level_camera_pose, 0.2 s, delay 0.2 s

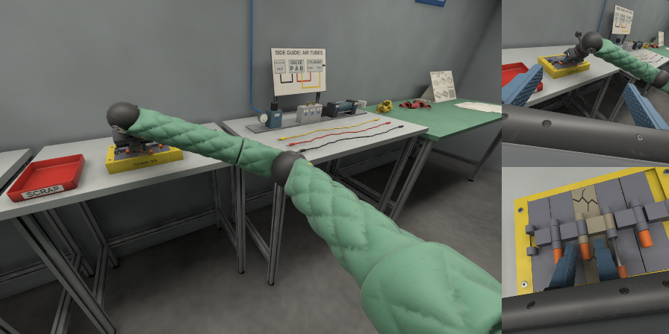R -421 320 692, -31 73 61, 89 0 46, 26. L -499 126 220, 30 7 95, 95 1 -30, 110. Base. Camera 1230, 0 50 87, 100 -1 0
R395580423469573561589500546026 L375532305530507595595501470110 B500500500

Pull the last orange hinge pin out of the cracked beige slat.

R395580423469573561589500546000
